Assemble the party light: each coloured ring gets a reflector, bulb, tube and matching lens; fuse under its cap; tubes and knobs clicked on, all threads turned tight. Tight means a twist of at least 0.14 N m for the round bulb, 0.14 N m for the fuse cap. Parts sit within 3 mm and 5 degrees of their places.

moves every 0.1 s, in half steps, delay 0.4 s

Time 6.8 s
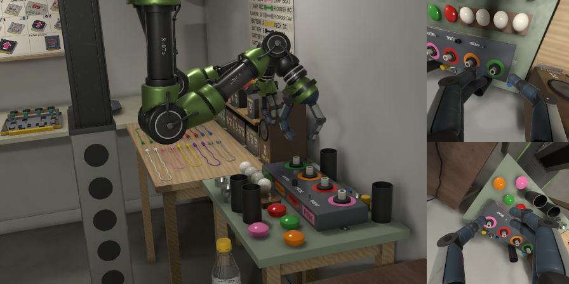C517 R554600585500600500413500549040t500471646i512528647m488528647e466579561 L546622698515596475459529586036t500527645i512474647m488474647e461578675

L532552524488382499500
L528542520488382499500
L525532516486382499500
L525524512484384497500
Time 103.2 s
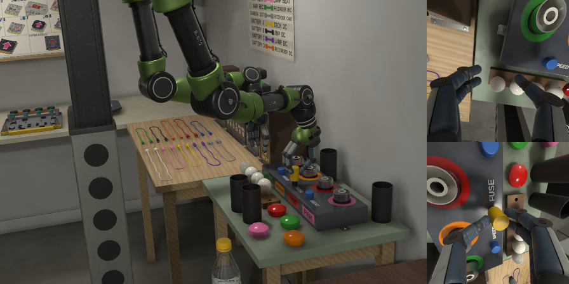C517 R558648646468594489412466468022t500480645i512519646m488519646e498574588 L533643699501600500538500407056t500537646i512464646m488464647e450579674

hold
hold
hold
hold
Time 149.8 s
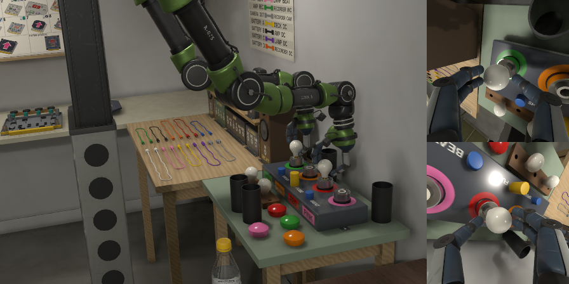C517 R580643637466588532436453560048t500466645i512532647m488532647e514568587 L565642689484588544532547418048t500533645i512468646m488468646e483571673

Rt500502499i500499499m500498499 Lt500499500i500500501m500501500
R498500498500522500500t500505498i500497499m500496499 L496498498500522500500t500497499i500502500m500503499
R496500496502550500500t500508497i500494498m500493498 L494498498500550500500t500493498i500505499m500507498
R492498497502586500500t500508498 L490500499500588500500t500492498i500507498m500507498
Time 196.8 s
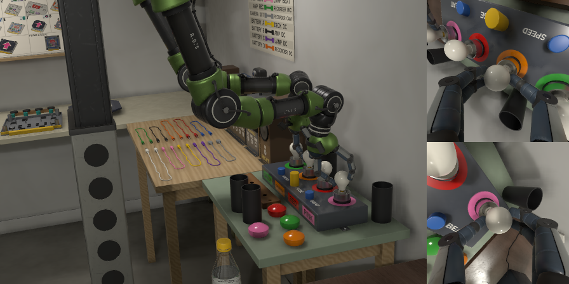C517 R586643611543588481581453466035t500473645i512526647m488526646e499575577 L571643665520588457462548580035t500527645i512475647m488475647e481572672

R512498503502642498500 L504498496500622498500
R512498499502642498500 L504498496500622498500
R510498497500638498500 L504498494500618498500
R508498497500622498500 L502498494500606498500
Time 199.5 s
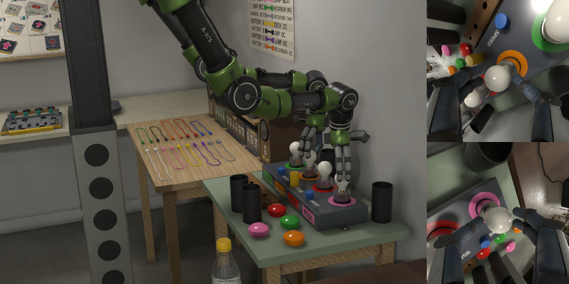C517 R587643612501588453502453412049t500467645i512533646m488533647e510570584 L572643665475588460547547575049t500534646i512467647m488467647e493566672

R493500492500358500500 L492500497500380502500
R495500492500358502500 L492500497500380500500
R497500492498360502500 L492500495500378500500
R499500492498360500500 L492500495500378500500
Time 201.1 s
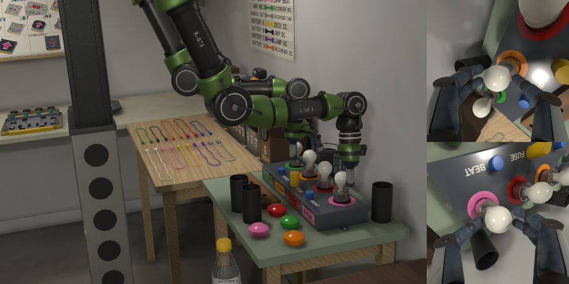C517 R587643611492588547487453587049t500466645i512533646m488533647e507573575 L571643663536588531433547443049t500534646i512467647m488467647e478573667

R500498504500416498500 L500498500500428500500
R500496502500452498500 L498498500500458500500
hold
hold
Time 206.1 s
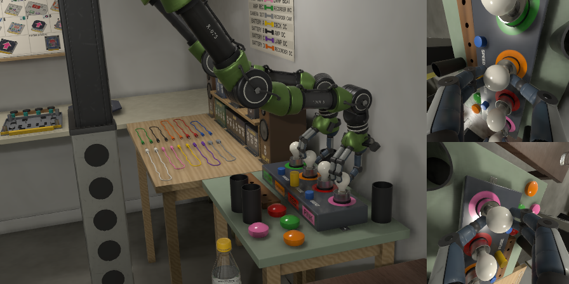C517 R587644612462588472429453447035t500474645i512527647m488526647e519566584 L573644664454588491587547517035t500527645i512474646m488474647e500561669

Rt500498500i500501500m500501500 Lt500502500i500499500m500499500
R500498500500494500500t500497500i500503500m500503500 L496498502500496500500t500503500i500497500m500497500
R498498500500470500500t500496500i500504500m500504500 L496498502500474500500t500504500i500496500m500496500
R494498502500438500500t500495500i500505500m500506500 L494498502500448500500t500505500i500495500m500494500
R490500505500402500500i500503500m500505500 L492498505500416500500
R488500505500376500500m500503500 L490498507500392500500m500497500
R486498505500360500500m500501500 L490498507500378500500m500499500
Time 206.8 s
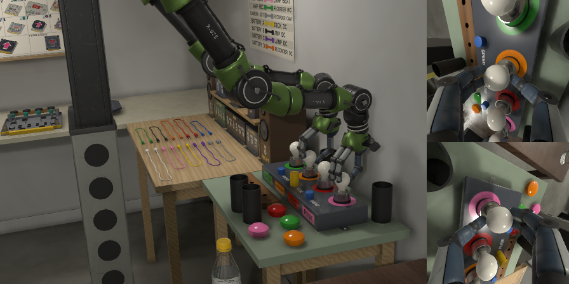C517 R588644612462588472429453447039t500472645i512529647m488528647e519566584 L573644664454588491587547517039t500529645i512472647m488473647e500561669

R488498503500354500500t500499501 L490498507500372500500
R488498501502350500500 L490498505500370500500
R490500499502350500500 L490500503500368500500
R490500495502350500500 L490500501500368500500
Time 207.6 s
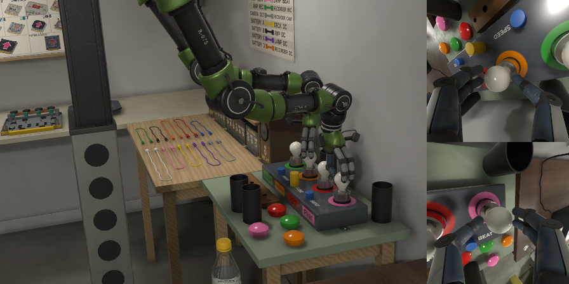C517 R586644612519588457535453419049t500466646i512533647m488533647e506572582 L571643665490588453519548586049t500534645i512468647m488467647e489568672

R497500492498350500500 L494500494500370500500
R499500492500350500500 L494500494500370500500
R501498492500352500500 L495498492500368500500
R501498492500350500500 L495498492500368500500
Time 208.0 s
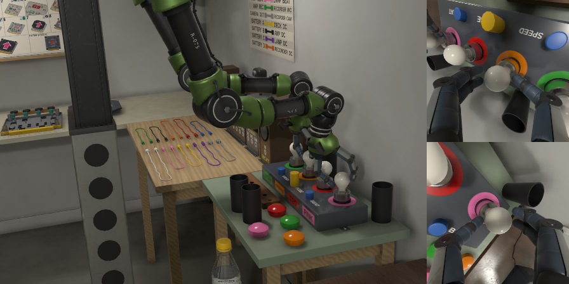C517 R586644611545588487584453475049t500466646i512533647m488533647e498576577 L571643665525588460454547575049t500534645i512468647m488467647e480572672

R504498494498350500500 L497498492498370500500
R506498494498350500500 L499500492498370500500
R506500496498350500500 L502500494498370500500
R506498498498350500500 L502500494498368500500
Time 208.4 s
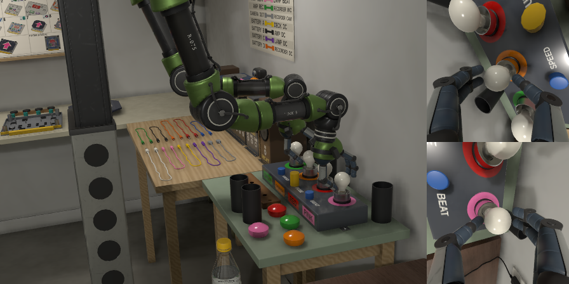C517 R587644611540588526574452548049t500466646i512533647m488533647e497576574 L571643664546588488415547523049t500534645i512468647m488467647e474574670

R506498502498350500500 L502498494498368502500
R506498502500350498500 L504498494498368500500
R504498504500350498500 L504498496500370500500
R502498506500350498500 L504498498500370500500
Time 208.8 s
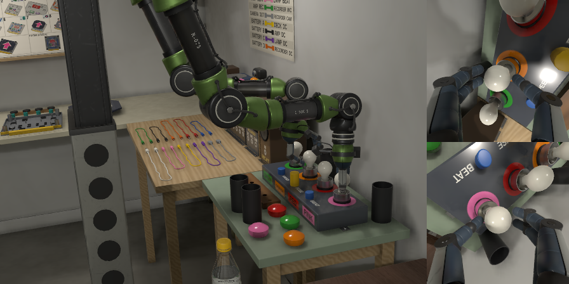C517 R587644611506588547511452587049t500466646i512533647m488533647e504574574 L571644663542588523423548458049t500534645i512468647m488467647e476574667

R503498508500354498500 L504496500500372500500
R503498508500370498500 L504496500498386500500
R500498506500394498500 L502498502498406498500
R498496504500430498500 L500498500498440498500
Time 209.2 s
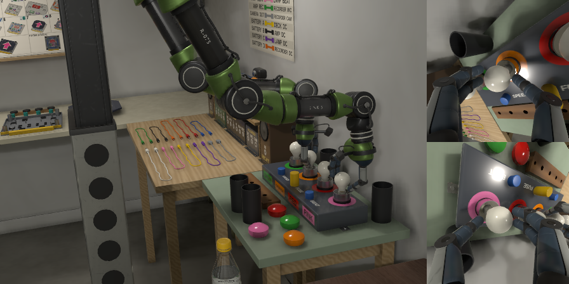C517 R588644611467588535440452564049t500466646i512533647m488533647e514570577 L572644663514588545473547416049t500534645i512468647m488467647e484570665

L498498500500470498500
hold
hold
hold
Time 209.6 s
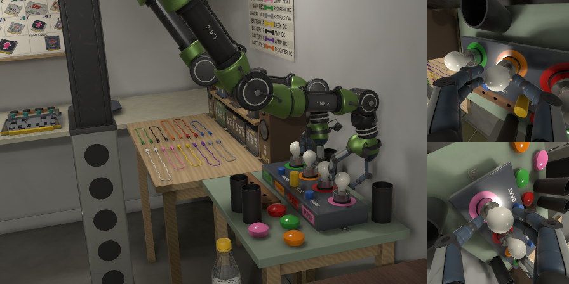C517 R588644611453588502412452504049t500466646i512533647m488533647e519566582 L572644663483588544532547418049t500534645i512468647m488467647e492566664

L498498500500500500500
hold
Rt500505500i500495500m500495500 Lt500495500i500505500m500505500
R498498500
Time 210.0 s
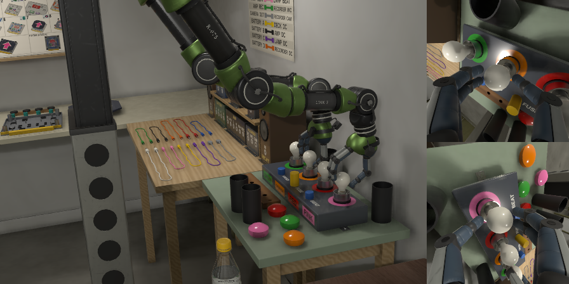C517 R588644611453588495412453490049t500466646i512533647m488533647e519566582 L572643663478588541543547423049t500534645i512468647m488467647e493565664

Rt500506500i500495500m500495500 Li500505500m500505500
Rt500506500i500495500m500495500 Lt500496500i500505500m500505500
Rt500506500i500499500m500495500 Lt500496500i500505500m500505500
Rt500506500m500499500 Lt500501500i500501500m500505500
R498500500500514500500t500504499i500496499m500497499 L498500500500512500500t500497499i500503499m500502499
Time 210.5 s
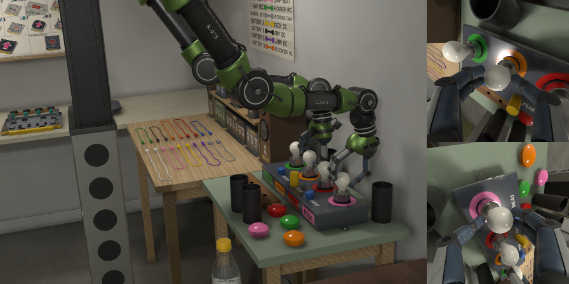C517 R588644611453588495412453490043t500469646i512530647m488530647e519566582 L572643663477588541543547423043t500531645i512471647m488470647e493565664

R498500498500540500500t500508497i500491498m500493498 L496500500500536500500t500492498i500507498m500506498
R496498494500574500500t500513495i500487497m500488497 L494500498500564500500t500486496i500510497m500509497
R495498492500606500500t500513495m500488497 L490498499500592500500t500486496i500511497m500510497
R495498490500626500500t500514495 L490498499500608500500i500511497m500510497
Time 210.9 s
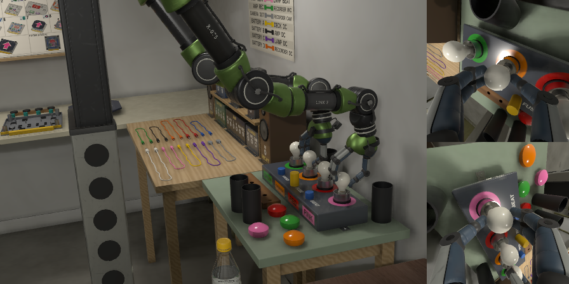C517 R588644611453588495412453490037t500474646i512529647m488528647e520566582 L572643663477588541543547423038t500529646i512473647m488474647e493565664

R493498492498636500500 L488498501500618500500
R491498493498640500500 L490498503500620500500
R490498495498640500500 L490498503500622500500
R490498497500640500500 L490498505500622500500
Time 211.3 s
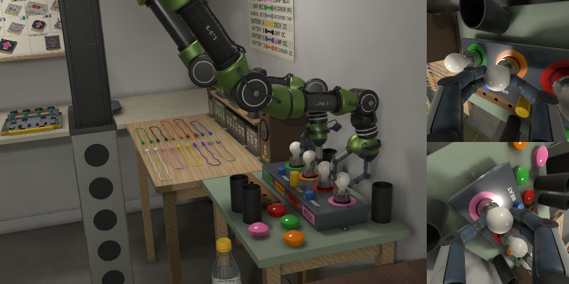C517 R588644611454588512414453521034t500475645i512527647m488526647e518567580 L572644663491588546517547413035t500527645i512474646m488475646e490567664

R488498499500640500500 L490498505500622500500
R488498501498640500500 L492498507500622500500
R488498503498640500500 L494498506500622502500
R490498505500640500500 L495498508500622502500
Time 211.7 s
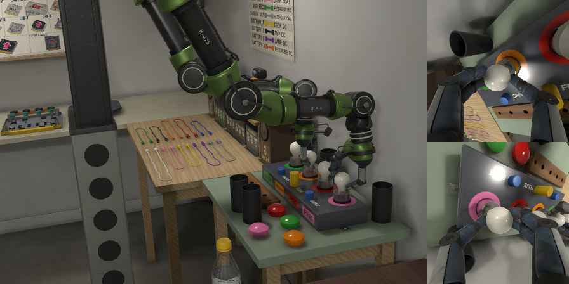C517 R587644610476588541456453576034t500475645i512526647m488526646e511571576 L571644663523588541458547422035t500527645i512474646m488475646e481572666

R490498507500642500500 L497498508500622500500
R493498509500642502500 L497498508500622500500
R493498511500640502500 L499498508502622500500
R495498510502640500500 L501498508502622500500
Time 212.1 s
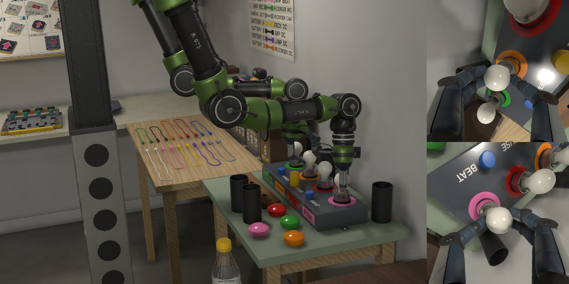C517 R587644610514588545525453585034t500474645i512526646m488526646e501575574 L571644664544588516418547468035t500527645i512474646m488475646e475574668

R497498510502640500500 L502498506502622500500
R499498512502640500500 L502498506500622500500
R501498512502640500500 L502498504500622500500
R503498510502642500500 L504498504500622500500
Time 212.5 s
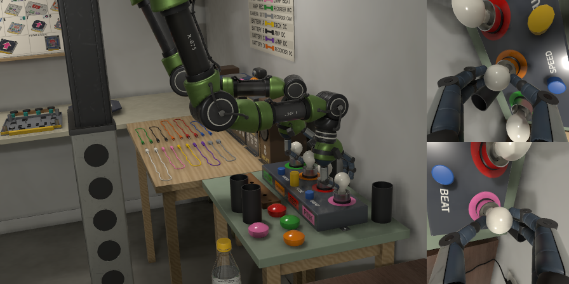C517 R586644611542588520579453539034t500474645i512526646m488526646e497576574 L571644664544588484417547530035t500527645i512474646m488475646e475574670

R505498510502642500500 L504498502502622500500
R507498508502642500500 L504498500502622498500
R508498505502640500500 L504498500502620498500
R508498503502640498500 L504498498500620498500
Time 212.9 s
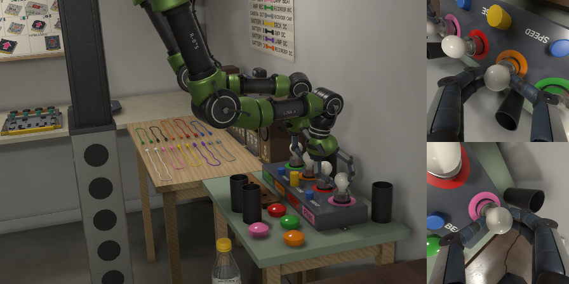C517 R586644611544588483583453470034t500475645i512526646m488526646e499575577 L571644665523588458456548576035t500527645i512474646m488475646e481572672

R508498501502640498500 L504498496500622498500
R508498499500632498500 L504496496500614498500
R506498498502614498500 L502496496500600498500
R500498498502586500500 L500496496502574498500
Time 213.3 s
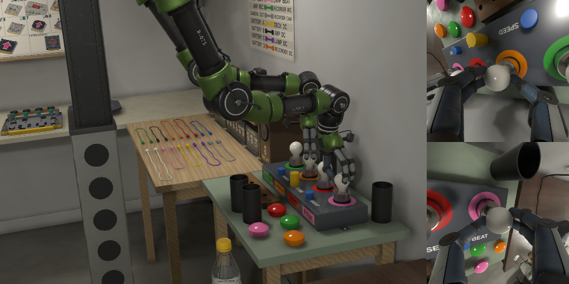C517 R586645612517588456534453419034t500475645i512526646m488526646e507572582 L572644665491588454517547587035t500527645i512474646m488475646e489568672

Rt500513496i500494499m500486496 Li500513497m500507499
R488498503500524498500 L492496505500520498500
Li500515496m500504500
hold
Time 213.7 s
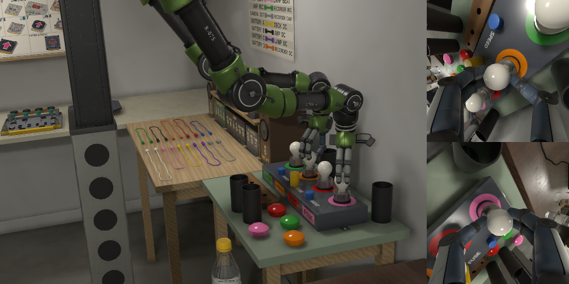C517 R588645612483588456469453418034t500475645i512524646m488528647e515568585 L573644664465588468566548558034t500526644i512473647m488477645e497563671

hold
R490498503500520502500
R490498503500538502500
R492498503498552502500
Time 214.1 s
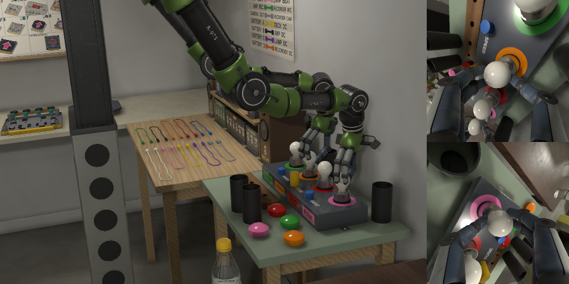C517 R589645611475589461451454426033t500475645i512523646m488529647e517567585 L573644663460589476576547546034t500526644i512472647m488478645e498562670

R492498503498556500500
R492498503500542500500
Rm500484496
R489498509
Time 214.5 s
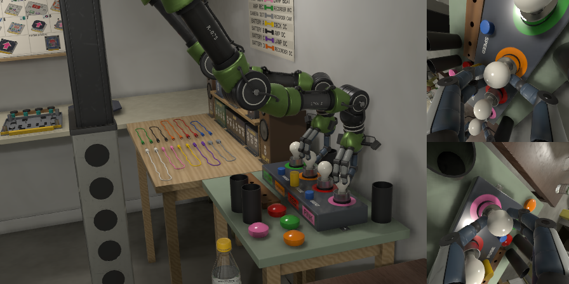C517 R588645611471589464445453431033t500475645i512523646m488528647e517567585 L573644663460589476576547546034t500526644i512472647m488478646e498562670

hold
Ri500498500m500483495
hold
R496496502500500500500 L496498502500500500500
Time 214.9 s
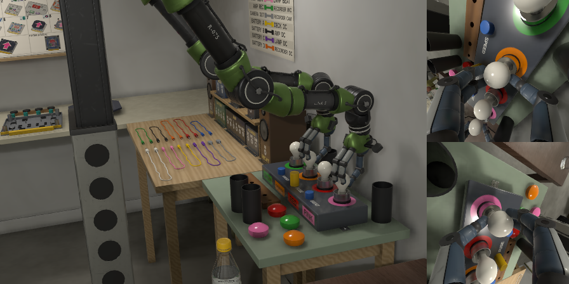C517 R589645610463588472430453446032t500476645i512521645m488529647e519566584 L573644663460589476576547545034t500526644i512472647m488477646e498562670

hold
hold
L494498504
R496498502500500500500 L496498502
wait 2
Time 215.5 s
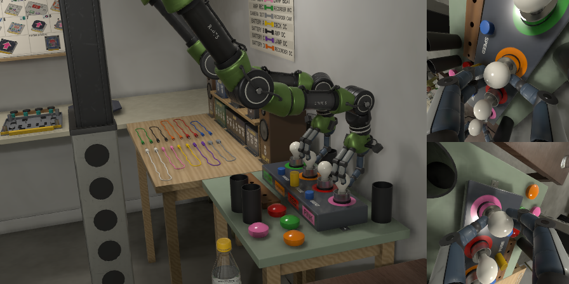C517 R589645610463588472430453446032t500476645i512522645m488529647e519566584 L573644663460589476576547546034t500526644i512472647m488477646e498562670

hold
R496498502 L496498502500500500500
hold
hold
hold
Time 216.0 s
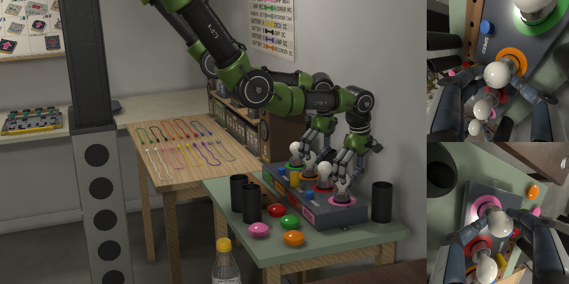C517 R589645610463588472431453445032t500476645i512522645m488529647e520566584 L573644663460589476576546546034t500526644i512472647m488477646e499562670

Rt500510498i500498500m500486496 Lt500491498i500513496m500504499
Rt500504499i500499500m500494499 Lt500497499i500505499m500502500
Rt500499500i500501500m500501500 Lt500501500i500499500m500499500
Rt500498500i500502500m500502500 Lt500502500i500498500m500498500
Rt500497500i500504500m500503500 Lt500503500i500497500m500497500
R496498500t500496500i500505500m500504500 Lt500504500i500496500m500496500
Rt500488500i500515500m500510499 Lt500511500i500490499m500486500
Rt500485500i500521500m500511499 Lt500512500i500489499m500484500
Ri500515501m500507500 Lt500510500
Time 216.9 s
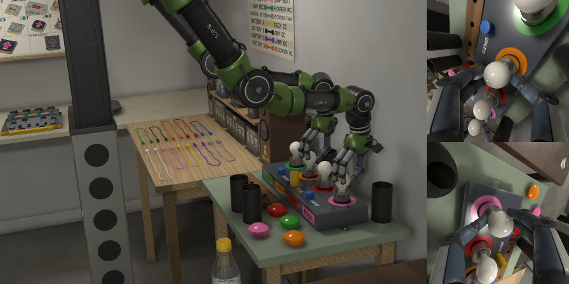C517 R589645610463588472430453445036t500474645i512523646m488531647e520566584 L573644663460589476576547546038t500528645i512470647m488475646e499562670

Ri500507501m500503500 Lt500506501i500496500
Lm500498500
Ri500499500
R498494500t500499501 L498494500
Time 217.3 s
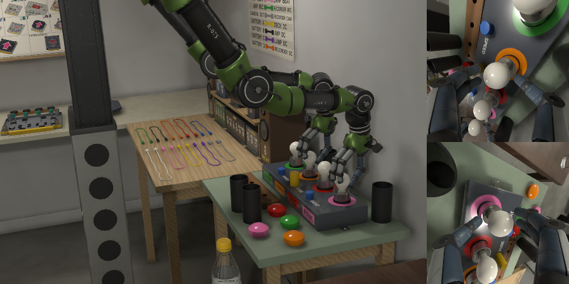C517 R589645611463588472430453446061t500462645i512539646m488541647e519566584 L573644664460589476576547546060t500539645i512461647m488462646e499562670

R498472500500502500500 L498470500
R500446500 L498442498
R500428498 L498420498
R500424498500500498500 L492416497500500498500
R508438497502496494500 L467432485502500494500
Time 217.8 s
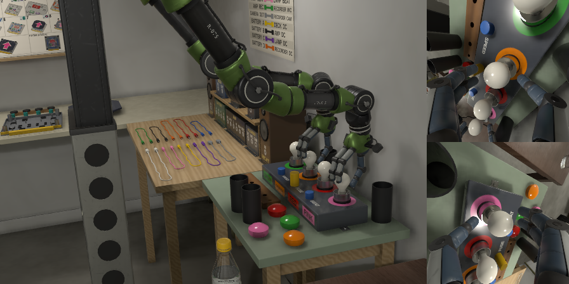C517 R589644610463588472430453446068t500457645i512542647m488542647e519566584 L573644664460588476576547546067t500543646i512458647m488459646e499562670

R520458498503494486500 L438452471505500490500
R534478495504486478500 L400478454511500483500
R544492493506480471500 L373496444514500479500
R547504490510470469500 L355512435516500475500
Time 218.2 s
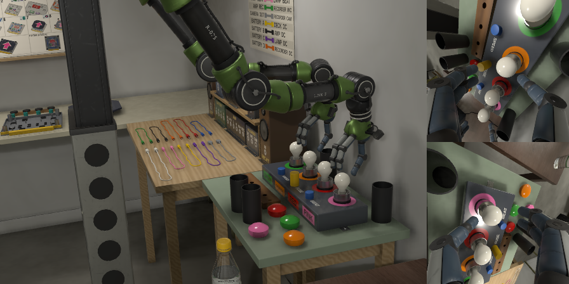C517 R589633610463589472430454446068t500457646i512542646m488542647e518567583 L573631663461589476576546546067t500543646i512458647m488459646e495564670

R551514488511464467500 L350522431516500473500
R553524486513462465500 L350530431516498473500
R555532486513462465500 L352536433516498475500
R553538486515464467500 L355542435516498475500
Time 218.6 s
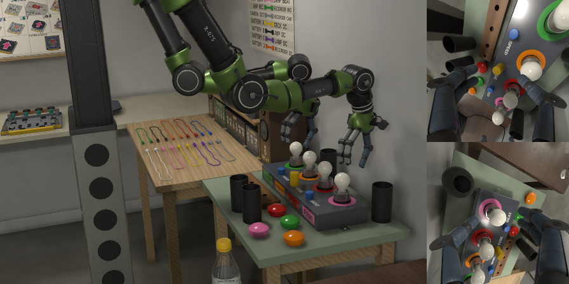C517 R596630610477593472429465439068t500457646i512542646m488542647e516568582 L557628656471594482580534549067t500543646i512458647m488459646e477573668

R551540486515466467500 L363544438516500475500
R543538487516474471500 L382542449514500479500
R533532487512480477500 L409534461511500483500
R521520490509488485500 L442522476505500490500
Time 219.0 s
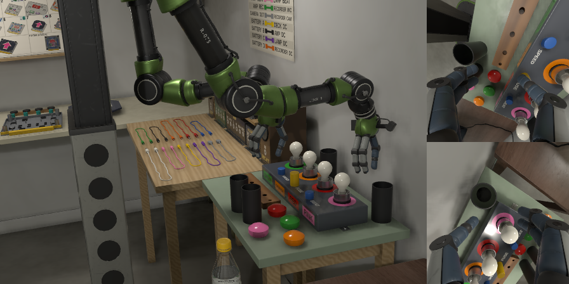C517 R606634607501597477440483422068t500457646i512542646m488542647e513570579 L533633644486599491584516552067t500543646i512458647m488459646e448579669

L471512488
hold
R498500500
hold
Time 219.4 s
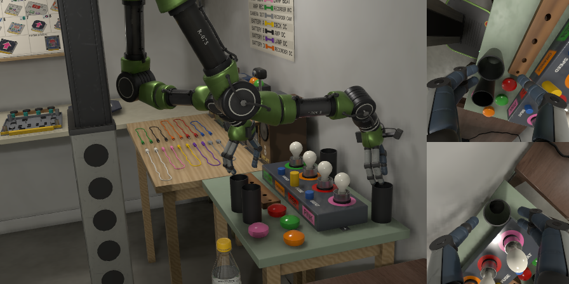C517 R613640605519597487451498413068t500457646i512542646m488542647e512571575 L515640636499600500585501553067t500543646i512458647m488459646e433579679

hold
hold
hold
R496498500
hold
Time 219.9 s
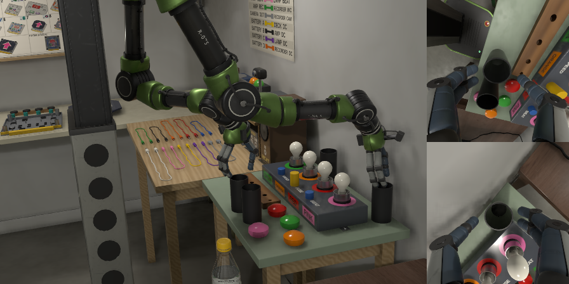C517 R614641605521597488452500412068t500457646i512542646m488542647e512571575 L513641635500600500585500553067t500543646i512458647m488459646e431578681

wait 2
R498518500 L498518498
R498540500 L498538498
R498556500 L498558500
R498562500 L498564500
R498560500 L498564500
R496554500 L498556500
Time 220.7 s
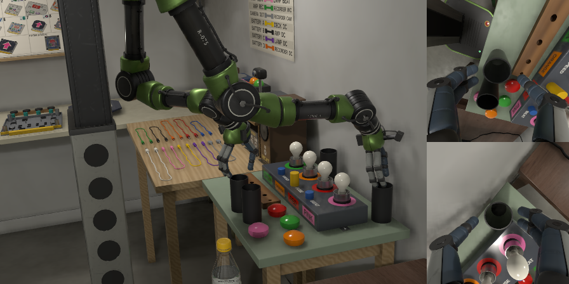C517 R614642605521597488452500412068t500457646i512542646m488542647e511571575 L513641635500600500585500553067t500543646i512458647m488459646e431578681

R498534500 L496538500
hold
hold
L498500500
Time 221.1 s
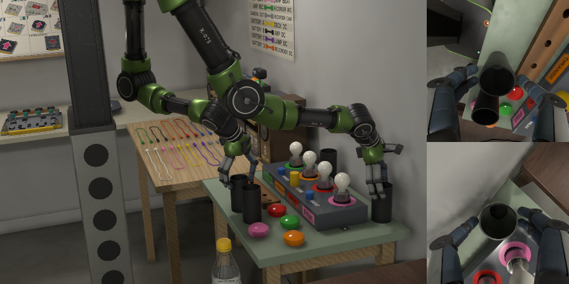C517 R614652605521597488452500412068t500457646i512542646m488542647e515570575 L513652635500600500585500553067t500543646i512458647m488459646e433579680

hold
hold
Rt500505500i500495500m500495500 Lt500495500i500505500m500505500
hold
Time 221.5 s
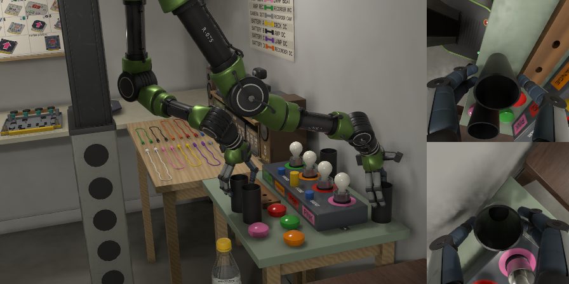C517 R614657605521597488452500412068t500457646i512542646m488542647e517569576 L512656635500600500585500553067t500543646i512458647m488459646e433579679

Ri500495500m500495500 Lt500495500i500505500m500505500
Rt500505500i500495500m500495500 Lt500495500i500505500m500505500
Rt500505500i500495500m500495500 Lt500495500i500505500m500505500
Rt500505500i500495500m500495500 Lt500495500i500505500m500505500
Rt500501500i500495500m500499500 Lt500499500i500501500m500500501
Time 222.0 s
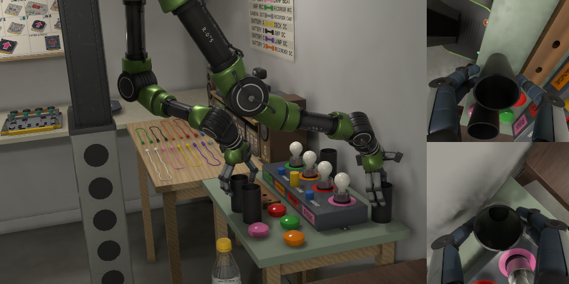C517 R614657605521597488452500412060t500461646i512538647m488538647e517569576 L512656635500600500585500553060t500539646i512462647m488462646e433579679

Rt500505499i500497500m500497499 Lt500492498i500506499m500505499
Rt500513497i500492499m500490498 Lt500484496i500512498m500512498
Rt500521494i500486497m500484497 Lt500478494i500517496m500517496
R496490500t500522494i500484496m500483496 L500488500
R494474504502498498500i500482496m500482496 L502468502i500519496m500518496
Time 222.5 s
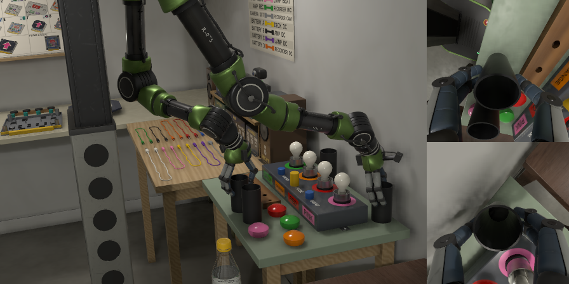C517 R614657605521597488452500412053t500464646i512534647m488535647e517569576 L512656635500600500585500553053t500536646i512465647m488465647e433579679

R489448511506492496500 L517442509t500480495
R479418520511484491500 L538424519i500518496
R470392526513480487500 L561412531
R462378529513480487500 L581410540
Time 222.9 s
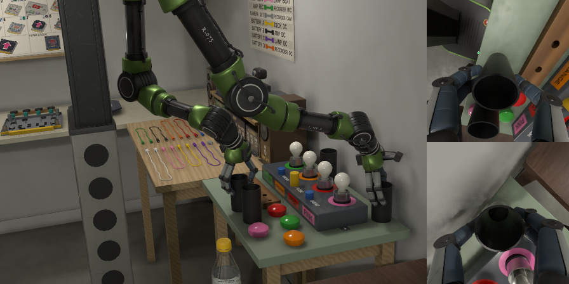C517 R614656605521597488452500412050t500467645i512534647m488534647e516569576 L513656635500600500585500553050t500533645i512466647m488466646e433579680

R458380523 L594412547
R457390513502496500500 L604416550
R456406503494504504500 L608422552
R454424498491512509500 L612426553
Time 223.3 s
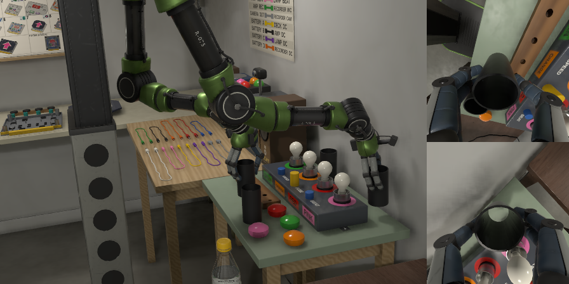C517 R611642609527596496460507409050t500467645i512534647m488534647e508573574 L520643639500600500585500553050t500533645i512466647m488467646e433579678

R450442496489514511500 L613430555
R446456496491512509500 L615436555
R440470501492508507500 L615446557
R434484503 L617460559
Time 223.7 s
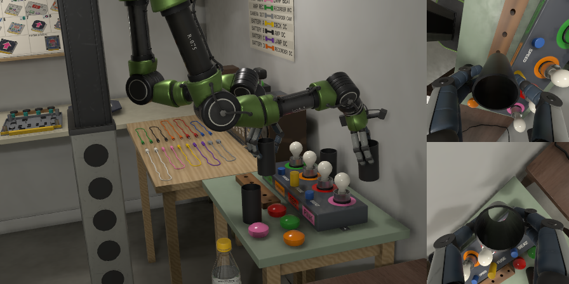C517 R604625611528596497462509408049t500467645i512534647m488534647e499576572 L537630647500600499585501553050t500533645i512466647m488467646e441580672

R438496505496504504500 L605476556
R448504506 L584492548
R464506505 L557500534
R478504504
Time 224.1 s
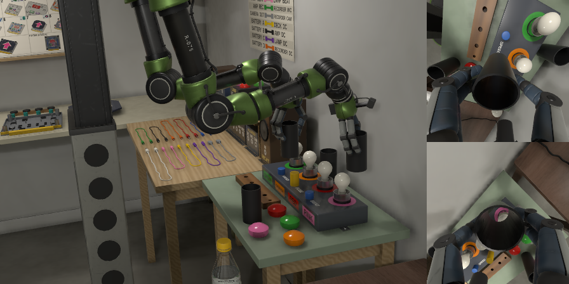C517 R595618611523597491456502410049t500467645i512534647m488534647e494577572 L557620656499600500585501553050t500533645i512466647m488467646e457579667

hold
hold
hold
L498500500
